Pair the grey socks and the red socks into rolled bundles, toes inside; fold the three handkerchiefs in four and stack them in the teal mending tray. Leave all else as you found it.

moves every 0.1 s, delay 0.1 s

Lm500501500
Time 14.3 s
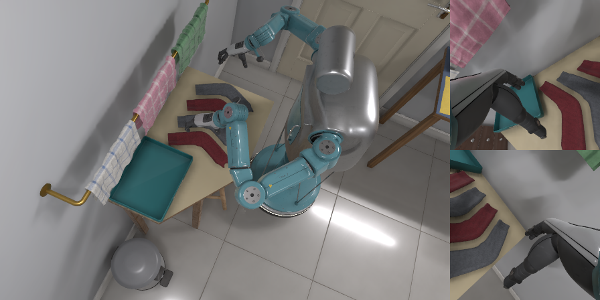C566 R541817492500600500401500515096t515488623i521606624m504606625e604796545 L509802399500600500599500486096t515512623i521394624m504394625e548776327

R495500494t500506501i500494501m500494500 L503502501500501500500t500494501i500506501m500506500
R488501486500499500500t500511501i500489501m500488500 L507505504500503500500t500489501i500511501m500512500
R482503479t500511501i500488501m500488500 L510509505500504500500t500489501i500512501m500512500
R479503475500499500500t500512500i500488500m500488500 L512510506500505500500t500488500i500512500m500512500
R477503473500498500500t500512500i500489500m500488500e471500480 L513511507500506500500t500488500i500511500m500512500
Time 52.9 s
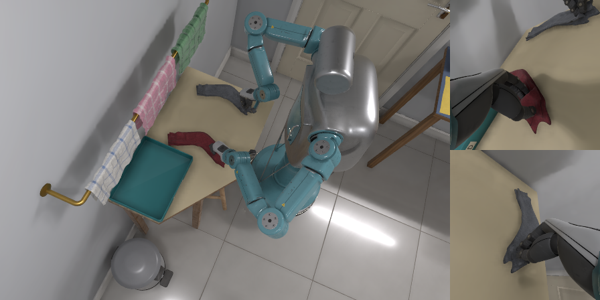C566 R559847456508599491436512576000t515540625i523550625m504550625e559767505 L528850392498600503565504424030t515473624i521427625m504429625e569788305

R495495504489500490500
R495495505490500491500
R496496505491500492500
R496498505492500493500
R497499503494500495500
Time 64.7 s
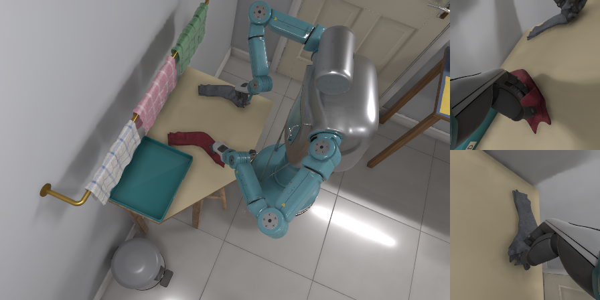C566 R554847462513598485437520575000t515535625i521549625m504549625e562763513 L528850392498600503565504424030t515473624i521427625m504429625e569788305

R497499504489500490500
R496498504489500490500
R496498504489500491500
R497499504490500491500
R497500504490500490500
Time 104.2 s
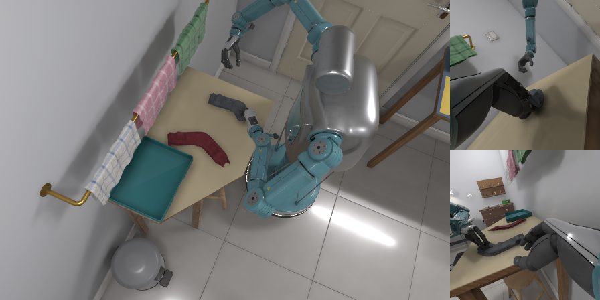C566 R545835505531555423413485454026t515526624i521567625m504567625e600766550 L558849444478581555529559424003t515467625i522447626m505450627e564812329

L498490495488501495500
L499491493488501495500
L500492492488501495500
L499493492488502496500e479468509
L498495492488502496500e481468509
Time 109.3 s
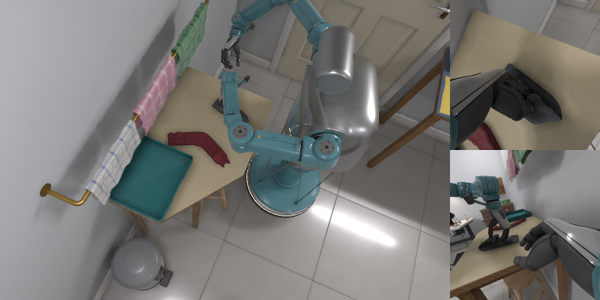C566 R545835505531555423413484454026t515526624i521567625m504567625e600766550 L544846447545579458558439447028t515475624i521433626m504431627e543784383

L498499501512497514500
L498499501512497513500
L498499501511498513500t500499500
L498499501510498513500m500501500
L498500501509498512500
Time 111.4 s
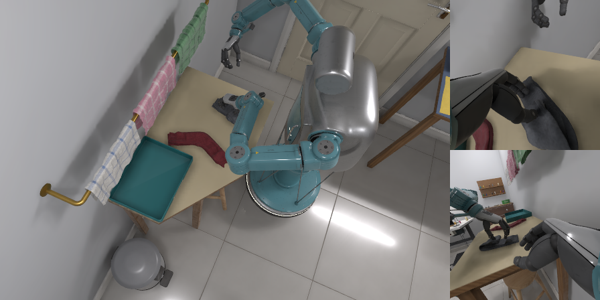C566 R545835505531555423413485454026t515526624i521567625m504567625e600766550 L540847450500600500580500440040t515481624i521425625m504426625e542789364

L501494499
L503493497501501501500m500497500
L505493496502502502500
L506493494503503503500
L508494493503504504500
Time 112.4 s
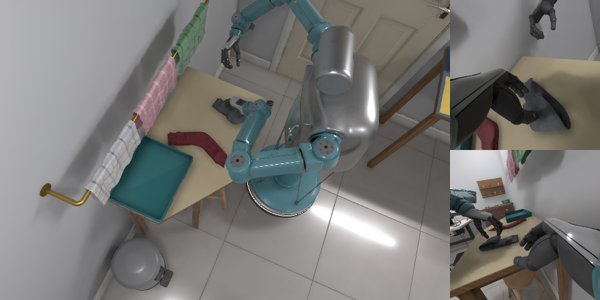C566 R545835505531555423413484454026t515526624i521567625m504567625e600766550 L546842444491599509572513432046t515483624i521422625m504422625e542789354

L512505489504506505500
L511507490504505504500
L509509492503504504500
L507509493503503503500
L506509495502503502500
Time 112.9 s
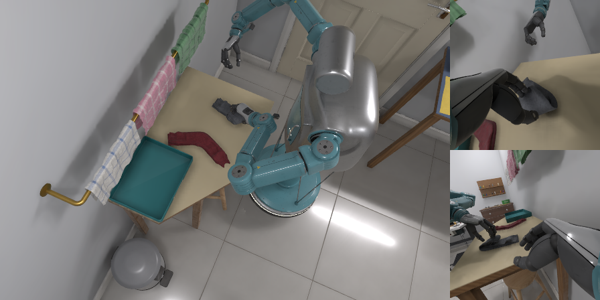C566 R545835505531555423413485454026t515526624i521567625m504567625e600766550 L552845439484597518564524427046t515483624i521422625m504422625e545793345

L504509497501502501500
L502508499
hold
L500502499
hold
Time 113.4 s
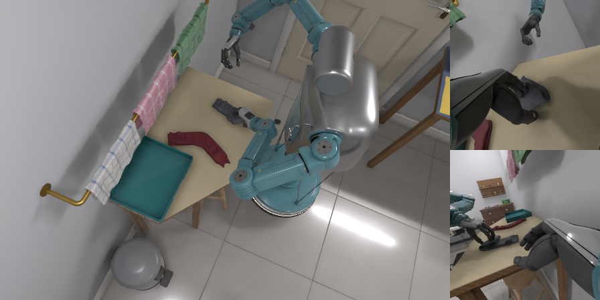C566 R545835505531555423413485454026t515526624i521567625m504567625e600766550 L553849438483596521561527426046t515483624i521422625m504422625e547796343

L500500500
hold
L499500501t500494500i500505500m500505500
L499501502499500499500
L498501503i500505500
L498501503500500500500t500496500i500505500m500505500
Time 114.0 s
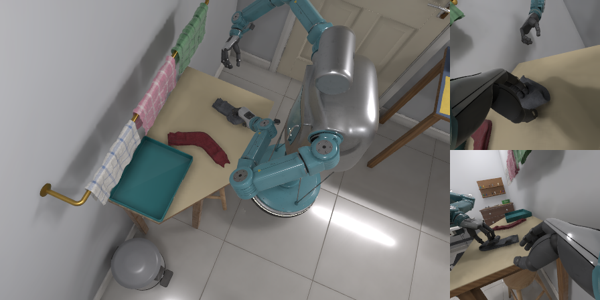C566 R545835505531555423413485454026t515526624i521567625m504567625e600766550 L553849438484597520561526426037t515479624i521427625m504426625e547796343

L498501503502500502500t500497500i500505500
L498500502503500503500t500497500i500505500m500505500
L498500502504500503500t500496500i500505500m500505500
L499501502505500504500t500496500i500505500
L499501502506500505500t500496500i500505500m500504500e504506496
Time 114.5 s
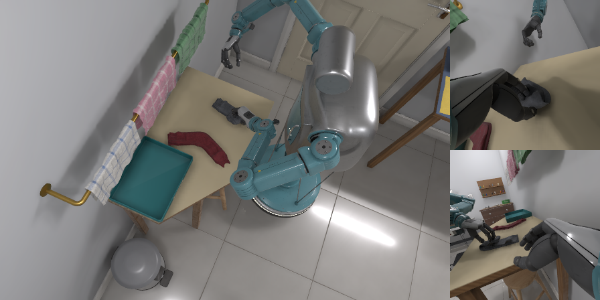C566 R545835505531555423413485454026t515526624i521567625m504567625e600766550 L552849439480595525560532427026t515474624i521434625m504433625e548797343

L499501501506500506500t500496500i500505500m500504500
L498501501507500507500t500496500i500505500m500504500
L498502501509500508500t500496500i500505500m500504500
L499502501510500508500t500496500i500506500m500504500
L500502501510500508500t499495500i500506500m500505500
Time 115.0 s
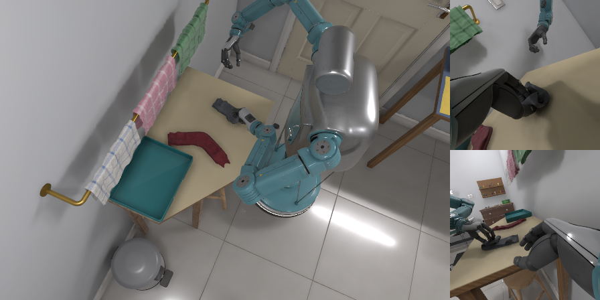C566 R545835505531555423413485454026t515526624i521567625m504567625e600766550 L551849441469587537555549432014t516469624i521441626m504439625e551803340

L500501500509500507500t499495500i500506500m500505500
L500501500506501506500t500495500i500507499m500505500
L500501501504500504500t500494500i500507499m500505500
Lt500493500i500507499m500505500
L499500500t500497499i500507498m500506500
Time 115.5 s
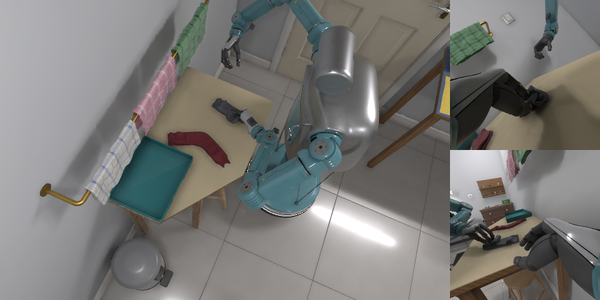C566 R545835505531555423413485454026t515526624i521567625m504567625e600766550 L551849441461579548550562439005t515465625i521446626m504445626e557808336

Li500504499m500507500
Lm500507499
Lt500490498i499505498m501502498
Lt500485497i499508497m501502497
Lt501482495i499510496m501503497
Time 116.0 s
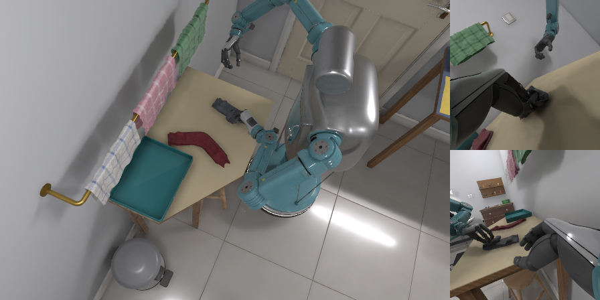C566 R545835505531555423413485454026t515526624i521567625m504567625e600766550 L550849441461579548550562439003t516466626i521448626m504448627e557809336

hold
hold
L498496500495500495500
L498493500490500491500
L499491500488500490500e481477509
L500491499489500491500e482477511
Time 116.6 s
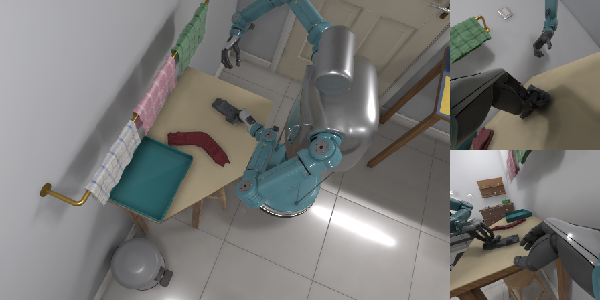C566 R545835505531555423413485454026t515526624i521567625m504567625e600766550 L550848441466584542554554435002t516464626i522447626m504447626e554805337

L501491499489500491500
L502492499489500490500
L502492498489500490500
L503492497488499489500
L503492497487498489500
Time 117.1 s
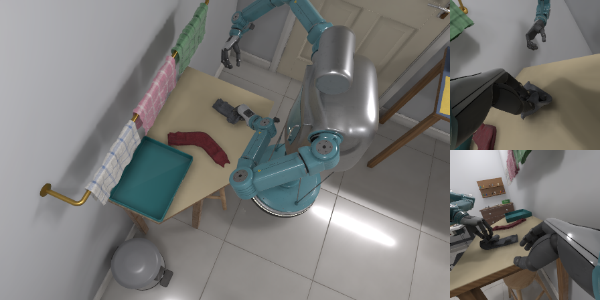C566 R545835505531555423413485454026t515526624i521567625m504567625e600766550 L551844439481595523561530427002t516464626i522447626m504448626e546794343

L503492498487498489500
L502493498487499488500e490476517
L502494499487498488500e490476517
L500494501487498488500
L498495502488497488500
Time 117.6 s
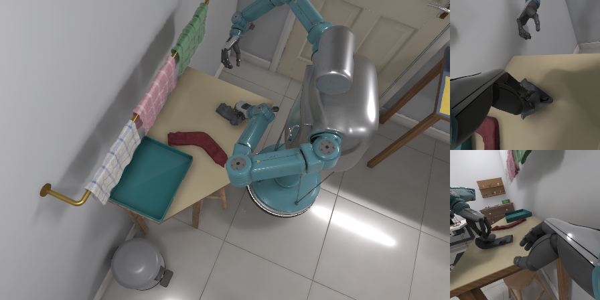C566 R545835505531555423413485454026t515526624i521567625m504567625e600766550 L553841437500600500566500425001t516464626i522447626m504448626e541782351

L496495503488497488500
L495496504488497489500
L494496506489497489500
L494498507490497489500
L492500507490497489500
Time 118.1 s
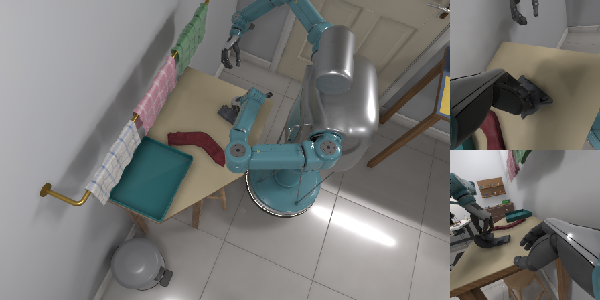C566 R545835505531555423413485454026t515526624i521567625m504567625e600766550 L552838439520596479567470432001t516464626i522447626m504448626e539776361

L491502507490497489500
L490504508490496489500
L490505509490496490500
L489506509491497490500
L489507508492498490500
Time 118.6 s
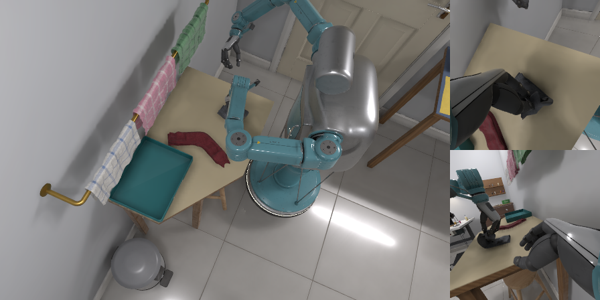C566 R545835505531555423413485454026t515526624i521567625m504567625e600766550 L548839442540584464562446444001t515464626i522448626m504448626e540776373

L489509508492498490500
L489509508492498491500
L490510508493498492500e510513528
L490511508493498492500e513514530
L490512507493498492500
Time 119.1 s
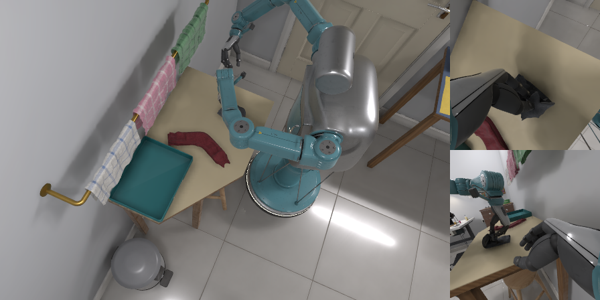C566 R545835505531555423413485454026t515526624i521567625m504567625e600766550 L543842446555569454553428455001t515464626i522448626m504448626e544781387

L491510507494499492500
L494506504496499495500
hold
hold
hold
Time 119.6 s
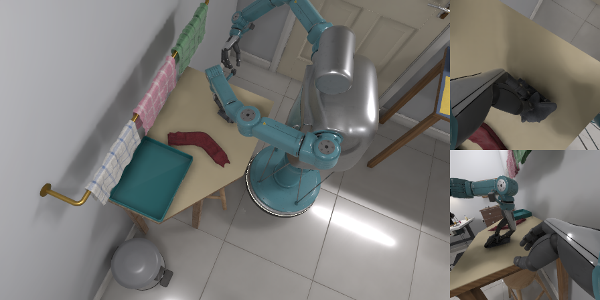C566 R545835505531555423413485454026t515526624i521567625m504567625e600766550 L540846449563558449545419463001t515464625i522448626m504448626e551784400

hold
L500500500503500504500t501487496i499507498m500502499
L500499500505500507500t500499498i499496500m500492500
L500499500507500509500t500512499i499484500m500485500
L499499500507500509500t500517499i499480500m500482500
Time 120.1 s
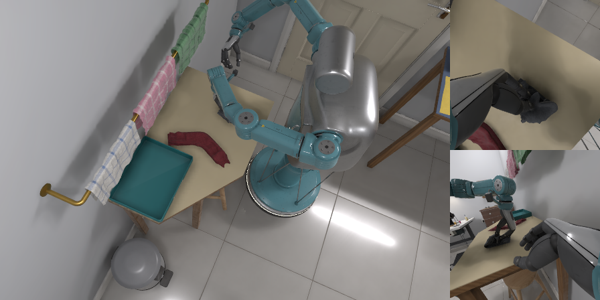C566 R545835505531555423413485454026t515526624i521567625m504567625e600766550 L540846449560563451550423460002t515464625i522447626m504447626e548784396

L499500501507500509500t500517500m500487500
L498500501508500510500t500509500i500490499m500490500
L498500501509500511500
L498500501509499512500i500496499m500496500
L498500501510499513500m500497500e494495480
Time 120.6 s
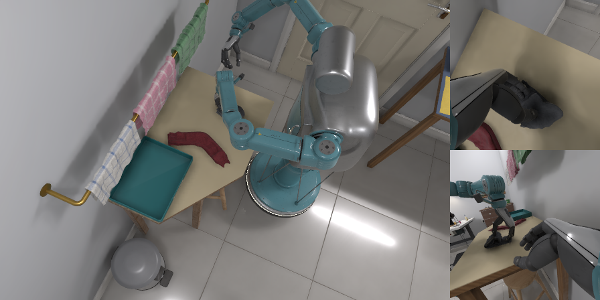C566 R545835505531555423413484454026t515526624i521567625m504567625e600766550 L539846450547580462562440450039t515481624i521427626m504427625e543783384

L498499501510500513500
L499498501510501514500m500499500
L499499501511500514500i500501500m500501500
L499498501511500514500
L500497500511501514500
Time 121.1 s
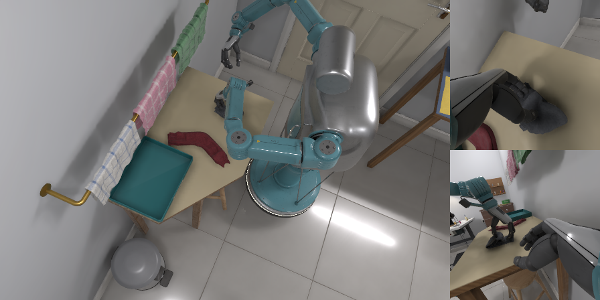C566 R545835505531555423413485454026t515526624i521567625m504567625e600766550 L537846451525594479574467441042t515481625i521425625m504425625e541781374

L501497500511501514500
L502497499511501514500
L502497499511501514500
L502496499511501513500e501506487
L502497499507500508500
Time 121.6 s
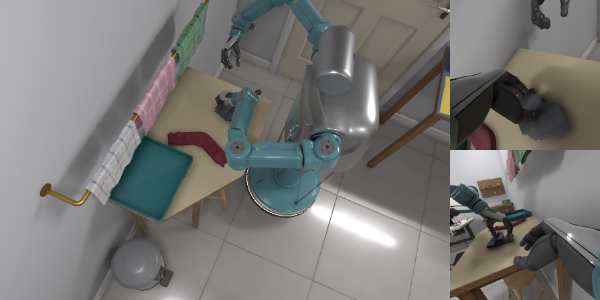C566 R545835505531555423413485454026t515526624i521567625m504567625e600766550 L537845452500600499577499436041t515481625i521426625m504426625e540784365

hold
hold
hold
hold
L501496498502501503500
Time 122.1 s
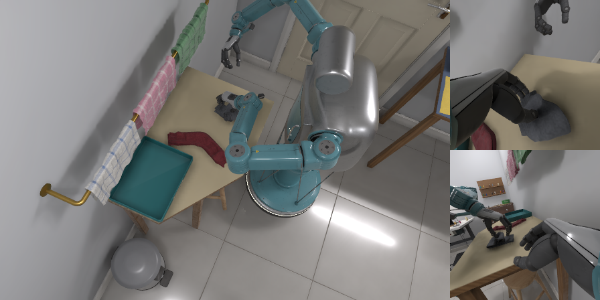C566 R545835505531555423413485454026t515526624i521567625m504567625e600766550 L537844452494600505577508437040t515481625i521426625m504426625e541785363

L502491496505501506500
L504489494505501506500
L506490493504501505500
L508492493
L510494492499501500500
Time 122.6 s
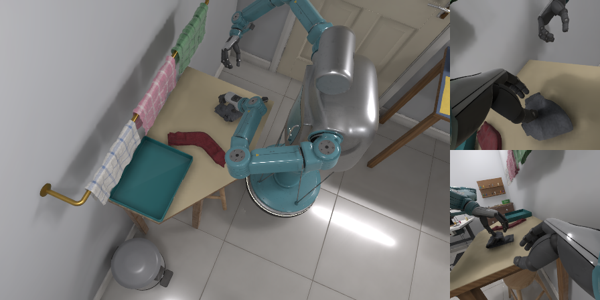C566 R545835505531555423413484454026t515526624i521567625m504567625e600766550 L539840449485598513575519436040t515481625i521426625m504426625e541785359

L512496491498502498500
L513498491497502497500
L513501491498501497500
L512504491e500500496
L512509492500501500500
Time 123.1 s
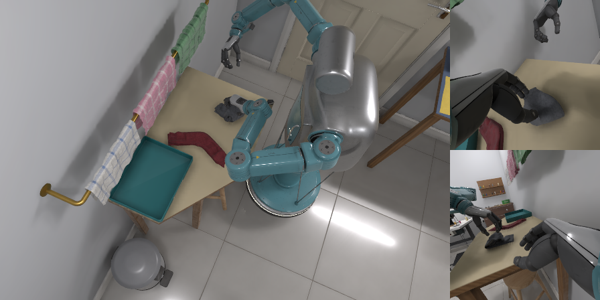C566 R545835505531555423413484454026t515526624i521567625m504567625e600766550 L545839444489599510574515434040t515481625i521426625m504426625e541784356

L510511493501501501500
L508513495502501503500
L505515496504500505500
L504517497505500506500
L503517497505500506500
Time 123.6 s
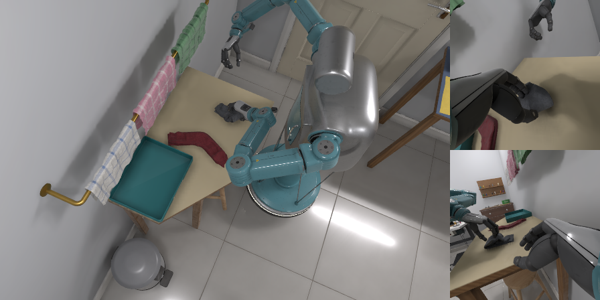C566 R545835505531555423413485454026t515526624i521567625m504567625e600766550 L549845442484598514572521434040t515481625i521426625m504426625e542790353

L502511498504500504500
hold
hold
hold
L499501501t500495500i500504500m500505500
L497502502500500501500
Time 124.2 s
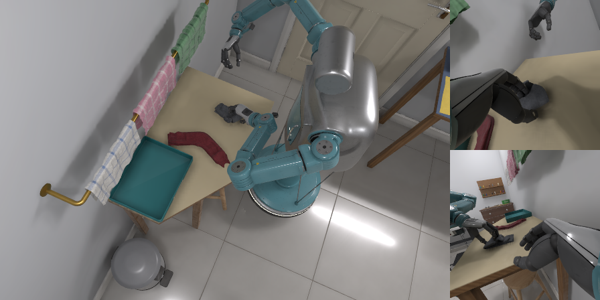C566 R545835505531555423413485454026t515526624i521567625m504567625e600766550 L549849441480596519571528435040t515481625i521426625m504426625e545795351

L497502503501500502500t500495500i500504500m500505500
L498501502503500503500t500495500i500504500m500505500
L498501501504500504500t500496500i500504500m500505500
L498501501504500505500t500495500i500504500m500505500e503504498
L498501502505500506500t500495500i500504500m500505500
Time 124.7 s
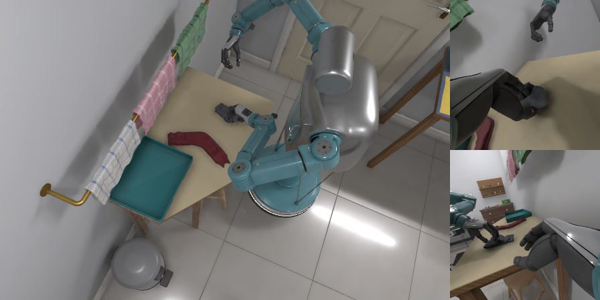C566 R545835505531555423413485454026t515526624i521567625m504567625e600766550 L548849442475594523569534436026t515474625i521433625m504434625e546797350

L499501502506500507500t500495500i500504500m500505500
L499502501508500509500t500495500i500504500m500505500
L499502501509500510500t500495500i500504500m500505500
L499502501508500509500t499494500i500504501m500506500
L499501501507500508500t499494499i500504500m500506499e505508498
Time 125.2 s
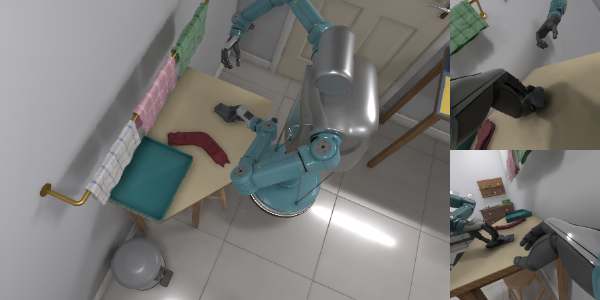C566 R545835505531555423413485454026t515526624i521567625m504567625e600766550 L547849444462585535563552442014t516468625i521438625m504440626e549802349

L498500501505500505500t499493499i500506500m500507499
L497499502t500493499i500507499m500507499
L497498502
L497498502t500498499i500507499
L498499502m500502499
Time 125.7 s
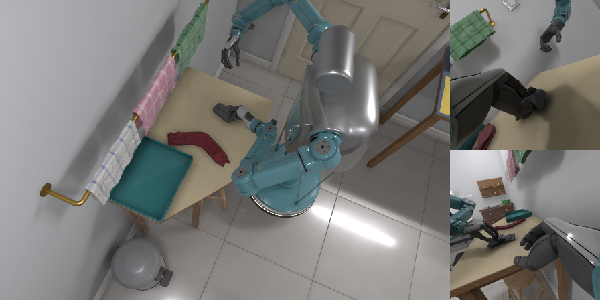C566 R545835505531555423413484454026t515526624i521567625m504567625e600766550 L546848445457581540560559445006t515465625i521444626m504445627e550804348

Li500507499
Li500507499
Lt500496499
Lt500492498i499504498m500504498
L500500500t501487497i499506498m500505498
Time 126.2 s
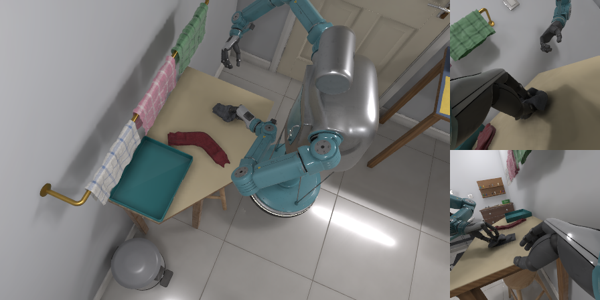C566 R545835505531555423413485454026t515526624i521567625m504567625e600766550 L545848445457581540560559445006t515469625i521449626m504445626e550804348

Lt501483495i499507497m500506497
hold
Lm501505498
hold
hold
hold
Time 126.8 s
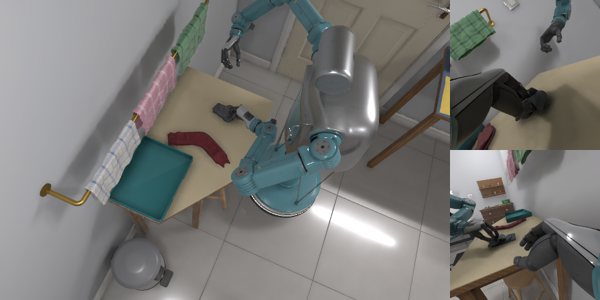C566 R545835505531555423413485454026t515526624i521567625m504567625e600766550 L545848445457581540560559445004t515467625i521448626m504447626e550804348

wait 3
L500496499496500496500
L501493498492500492500
L501491498490500489500
L502491499490500489500e489480506
L502490499491500489500e488478507
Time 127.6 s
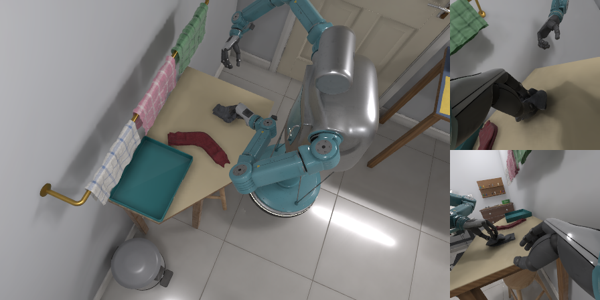C566 R545835505531555423413485454026t515526624i521567625m504567625e600766550 L546846444467589530566545440004t515467625i521448626m504447626e547800349

L502491498490500489500
L503491498489499488500
L503491497489499487500
L504491497489499487500
L504491497489499487500
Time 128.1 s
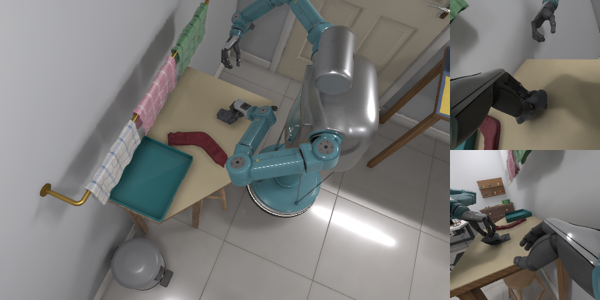C566 R545835505531555423413485454026t515526624i521567625m504567625e600766550 L548841442486598512573518434004t515467625i521448626m504447626e542789353

L504492498489498486500
L502493498489498486500e495481511
L501494500489498487500
L499494501490498488500
L498496501491499488500
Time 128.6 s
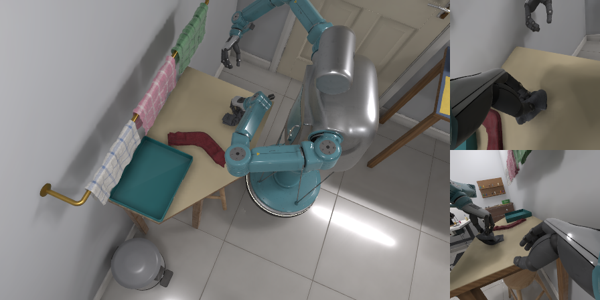C566 R545835505531555423413485454026t515526624i521567625m504567625e600766550 L550838440509599492576488436004t515467625i521448626m504447626e540780359

L496497502491499489500
L495498503491498489500
L494498504491498489500
L493500505491498488500
L491503506492498488500
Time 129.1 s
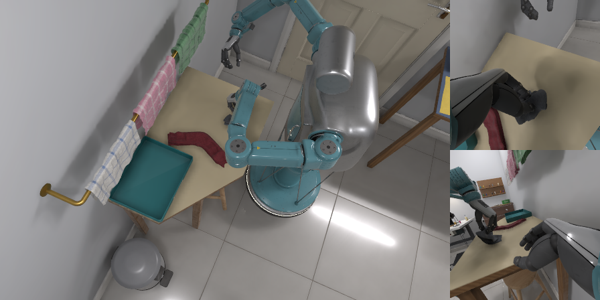C566 R545835505531555423413485454026t515526624i521567625m504567625e600766550 L549836441529593476572462442004t515467625i521448626m504448626e539777365

L489505506492498489500
L488505507492498489500
L487506507492498489500
L487508507492497490500
L487509507493497490500
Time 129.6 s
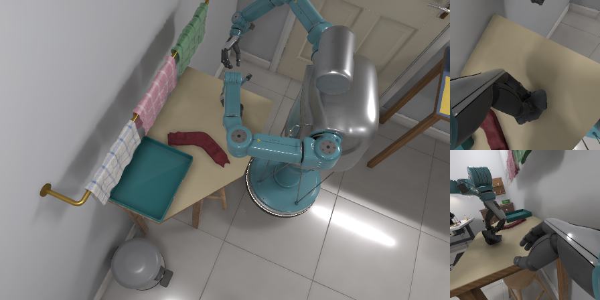C566 R545835505531555423413485454026t515526624i521567625m504567625e600766550 L543838444549580464564440453004t515467625i521448626m504448626e540778376

L488510507494498491500
L487511507494498492500
L487512506494497492500
L487513506494497492500
L488512505495498492500
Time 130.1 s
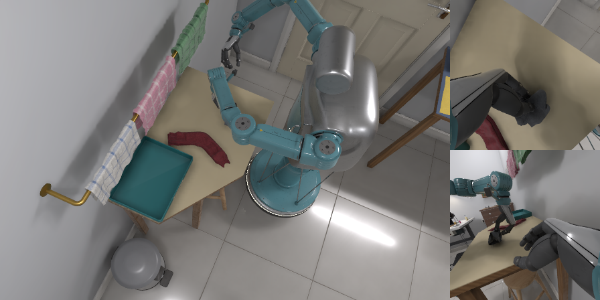C566 R545835505531555423413485454026t515526624i521567625m504567625e600766550 L538843448563566458555425464004t515467625i521448626m504448625e545781390

L493507503497499495500
hold
hold
hold
hold
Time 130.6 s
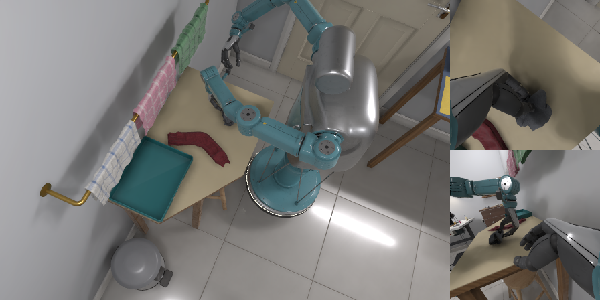C566 R545835505531555423413485454026t515526624i521567625m504567625e600766550 L535845449567560456550420467004t515467625i521448626m504448625e551783400

hold
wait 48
L500499500502500503500t501488497i499505498m500501499
L500497500504500506500t500499499i500493500m500491500
L499497500505501508500t500510499i500481500m500482500
L498499501505501508500t500514499i500484499m500480500
